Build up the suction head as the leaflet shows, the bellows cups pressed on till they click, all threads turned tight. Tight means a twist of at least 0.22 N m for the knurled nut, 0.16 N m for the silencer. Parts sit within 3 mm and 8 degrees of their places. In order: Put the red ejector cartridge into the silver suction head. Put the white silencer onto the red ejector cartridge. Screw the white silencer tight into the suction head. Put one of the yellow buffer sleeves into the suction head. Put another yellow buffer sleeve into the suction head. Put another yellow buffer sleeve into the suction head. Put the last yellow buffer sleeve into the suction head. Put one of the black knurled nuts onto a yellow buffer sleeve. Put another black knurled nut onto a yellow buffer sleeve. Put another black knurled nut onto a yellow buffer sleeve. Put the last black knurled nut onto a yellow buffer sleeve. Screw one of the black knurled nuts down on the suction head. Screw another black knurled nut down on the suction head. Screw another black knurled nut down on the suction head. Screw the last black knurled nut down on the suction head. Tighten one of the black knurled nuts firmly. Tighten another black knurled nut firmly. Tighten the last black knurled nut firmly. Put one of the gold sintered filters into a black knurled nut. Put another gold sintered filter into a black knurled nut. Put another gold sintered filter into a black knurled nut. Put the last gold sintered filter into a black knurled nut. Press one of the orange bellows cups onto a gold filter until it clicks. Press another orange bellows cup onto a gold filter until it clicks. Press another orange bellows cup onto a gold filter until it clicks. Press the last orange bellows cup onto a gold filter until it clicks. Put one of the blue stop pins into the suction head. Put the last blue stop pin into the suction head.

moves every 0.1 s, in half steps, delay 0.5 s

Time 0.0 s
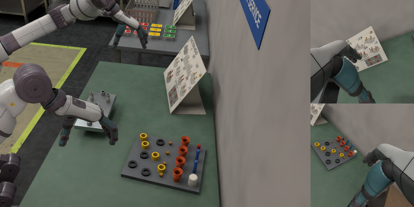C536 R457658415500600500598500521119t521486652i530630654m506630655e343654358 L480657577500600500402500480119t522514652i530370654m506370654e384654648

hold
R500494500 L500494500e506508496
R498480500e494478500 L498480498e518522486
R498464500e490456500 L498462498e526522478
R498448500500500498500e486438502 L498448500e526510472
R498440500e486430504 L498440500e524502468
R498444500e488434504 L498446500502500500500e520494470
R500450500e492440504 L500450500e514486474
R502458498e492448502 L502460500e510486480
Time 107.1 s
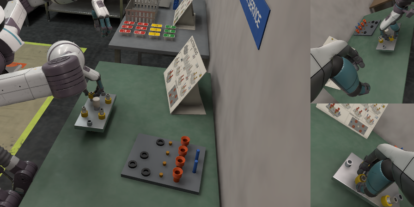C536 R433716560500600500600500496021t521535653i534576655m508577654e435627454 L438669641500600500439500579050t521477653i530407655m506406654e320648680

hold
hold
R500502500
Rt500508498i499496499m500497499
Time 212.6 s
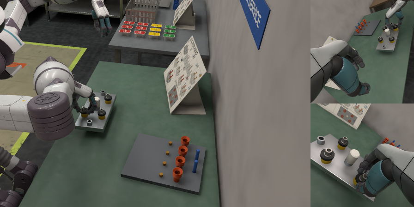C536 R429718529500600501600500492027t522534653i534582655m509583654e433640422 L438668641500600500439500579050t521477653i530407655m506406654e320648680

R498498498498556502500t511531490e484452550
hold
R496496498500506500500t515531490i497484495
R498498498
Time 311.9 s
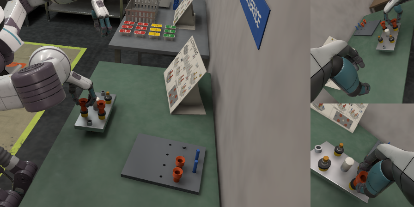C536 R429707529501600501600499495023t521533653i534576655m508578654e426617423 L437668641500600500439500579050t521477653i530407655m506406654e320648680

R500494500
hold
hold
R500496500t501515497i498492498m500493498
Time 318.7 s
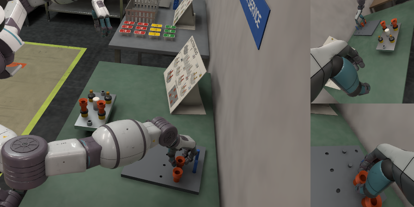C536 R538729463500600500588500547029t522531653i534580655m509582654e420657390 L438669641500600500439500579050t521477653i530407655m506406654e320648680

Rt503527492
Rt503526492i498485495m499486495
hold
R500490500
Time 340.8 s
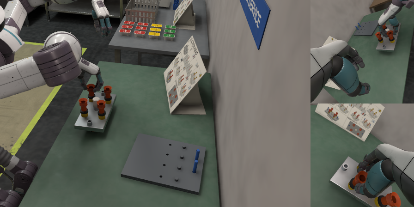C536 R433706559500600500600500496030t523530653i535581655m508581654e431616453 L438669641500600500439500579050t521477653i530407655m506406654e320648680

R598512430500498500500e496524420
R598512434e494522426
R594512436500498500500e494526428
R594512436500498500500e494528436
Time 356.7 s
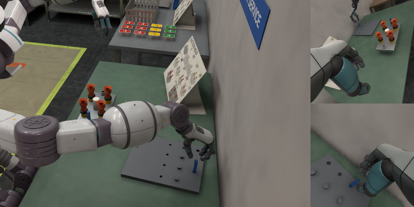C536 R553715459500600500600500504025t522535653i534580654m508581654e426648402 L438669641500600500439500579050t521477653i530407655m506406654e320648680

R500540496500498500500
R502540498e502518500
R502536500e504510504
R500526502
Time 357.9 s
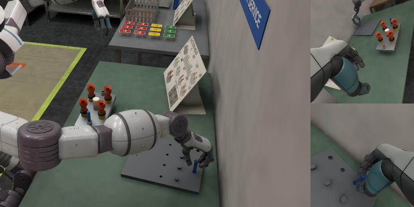C536 R553726459500600500600500505025t522535653i534580654m508581654e426653403 L438669641500600500439500579050t521477653i530407655m506406654e320648680

Rt500504500i500495500m500495500
Ri500495500m500495500
Rt500504500i500495500m500495500
Rt500504500i500495500m500495500
Rt500504500i500495500m500495500
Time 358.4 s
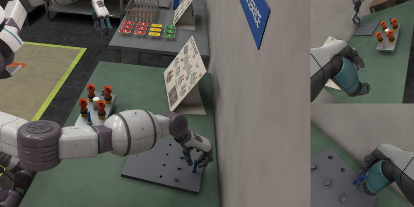C536 R553726459500600500600500505017t521539653i534576654m509576654e426653402 L438669641500600500439500579050t521477653i530407655m506406654e320648680

Rt500501500i500499500m500499500
Rt501506498i499497499m499497498
Rt501513496i498495498m499495497
Rt502517494i498493497m499493496
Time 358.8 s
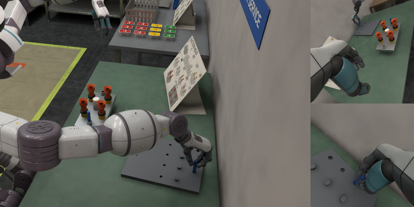C536 R553726459500600500600500505007t521543653i534570655m509570655e426653402 L438669641500600500439500579050t521477653i530407655m506406654e320648680

Rt501515495i498493497
R500490500t501515495i498491497m499492497
R500476500
R496456508
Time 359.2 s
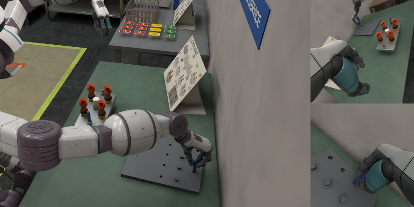C536 R553726459500600500600500505003t522545653i534568655m509568654e426653402 L438669641500600500439500579050t521477653i530407655m506406654e320648680

R488442526
R478440552500502500500e500458510
R468452582e504460520
R462468600e510464530
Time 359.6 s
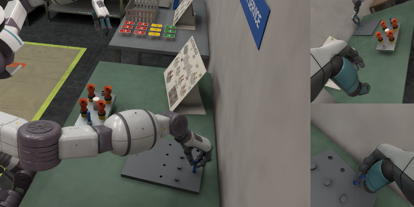C536 R553724459500600500600500505001t521546653i533568655m508567654e426652402 L438669641500600500439500579050t521477653i530407655m506406654e320648680

R460474608500502500500e510472532
R460472604e510466536
R458472604
R458468604500502502500
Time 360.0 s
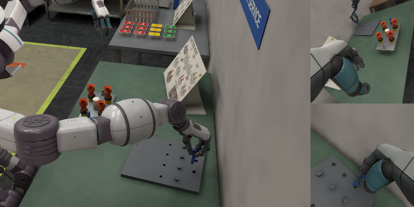C536 R550714465500600500600500504001t521546653i533568655m508567654e426647403 L438668641500600500439500579050t521477653i530407655m506406654e320648680

R456474606e514474550
R458474606500502500500e512470552
R458472606e512470556
R456472606e512472560
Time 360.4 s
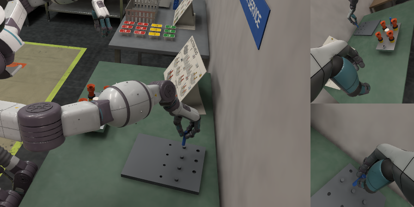C536 R542709487501600500600499503001t521546653i533568655m508566654e428640409 L438669641500600500439500579050t521477653i530407655m506406654e320648680

R456472604500502502500e510472562
R450474602
R442476598
R432482592500502500500
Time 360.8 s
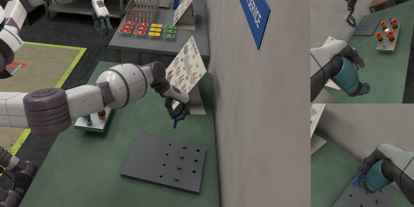C536 R533703508501600500600499502001t521546653i533568655m508566654e430634418 L438669641500600500439500579050t521477653i530407655m506406654e320648680

R426482586e500472546
R418484580500502500500e496466542
R412488574e494466538
R404494564e494472530
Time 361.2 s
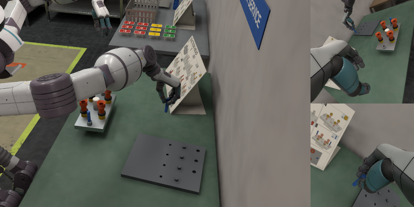C536 R522697531500600500600500501001t521546652i534568655m508566654e433628433 L438669641500600500439500579050t521477653i530407655m506406654e320648680

R400496556500502502500e494474528
R396498550e494476526
R394498548500502502500e494478526
R392500546e492474530
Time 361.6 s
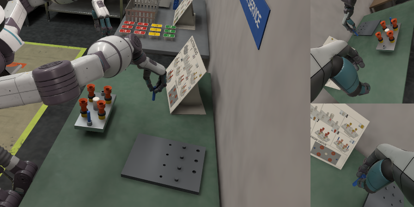C536 R508694545501600500600499499001t521546652i534568655m508566654e432624439 L438669641500600500439500579050t521477653i530407655m506406654e320648680

R394500544
R392500544498502502500
R394502544
R400502542e508516540
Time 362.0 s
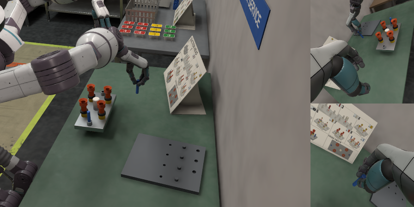C536 R487693557500600501600500498001t521546652i534568655m508566654e431618445 L438669641500600500439500579050t521477653i530407655m506406654e320648680

R410502536500502500500e520548532
R428506530e522554528
R450512522e514536526
R468522514
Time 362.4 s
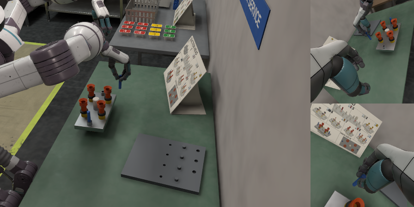C536 R463693566500600500600500497000t521546652i534568655m508566654e430613454 L438669641500600500439500579050t521477653i530407655m506406654e320648680

R480534508e510530514
R490536504e516550506
R498536502e518558502
R502528500500500502500e512542502
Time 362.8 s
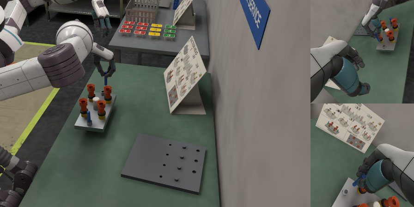C536 R449694572501600501600499496000t521546652i534568655m508566654e432620458 L438669641500600500439500579050t521477653i530407655m506406654e320648680

hold
hold
hold
hold
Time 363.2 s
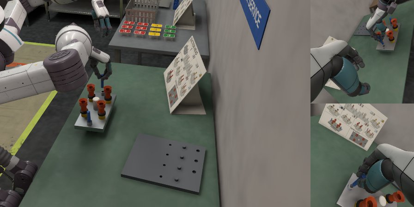C536 R445700574500600500600500496000t521546652i534568655m508566654e434626461 L438669641500600500439500579050t521477653i530407655m506406654e320648680

R502506498
R504510498
R502512498
R500510500
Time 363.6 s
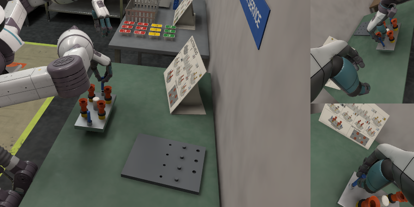C536 R445702574500600500600500496000t521546652i534568655m508566654e436631461 L438669641500600500439500579050t521477653i530407655m506406654e320648680

R500512500
R500510500
R500508500
hold
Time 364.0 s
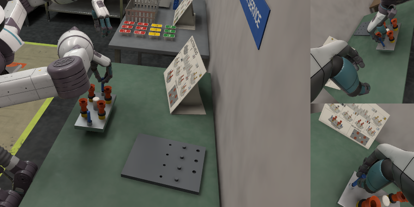C536 R445704573500600500600500496000t521546652i534568655m508566654e436632461 L438669641500600500439500579050t521477653i530407655m506406654e320648680

hold
hold
R500508500e502510502
R500518500e506528502
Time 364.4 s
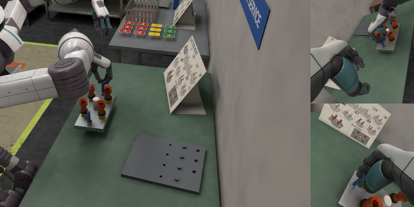C536 R445706574500600500600500496000t521546652i534568655m508566654e437633461 L438669641500600500439500579050t521477653i530407655m506406654e320648680

R500524500e510544498
R502520500e508540498
R500512500e504524502
Re502512500
hold
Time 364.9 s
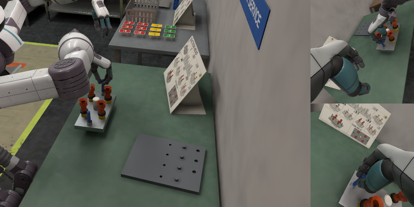C536 R445706574500600500600500496000t521546652i534568655m508566654e437634461 L438669641500600500439500579050t521477653i530407655m506406654e320648680

hold
hold
R500500500t502512496i499494497m500496497
Rt501503498i500502499m501503499
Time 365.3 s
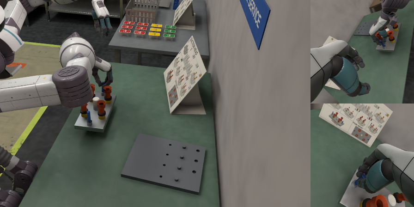C536 R445710574500600500600500496000t521546652i533568655m508566654e438641461 L438669641500600500439500579050t521477653i530407655m506406654e320648680

Rt500493500i501511500m501511500
Rt500489501i501511500m501513501
R502498500t500488501i500511500m500513501
R502496500t500493501i499505500m500506501
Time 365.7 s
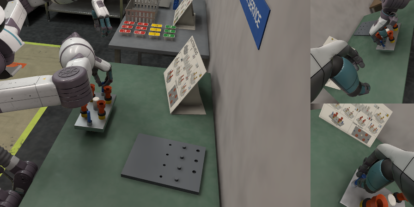C536 R445710574500600500600500496000t521546652i533568655m508566654e438642461 L438669641500600500439500579050t521477653i530407655m506406654e320648680

R500486500t500498500i499501500
R500470500m500499500
R498446496t500501500
R498432486e492462486
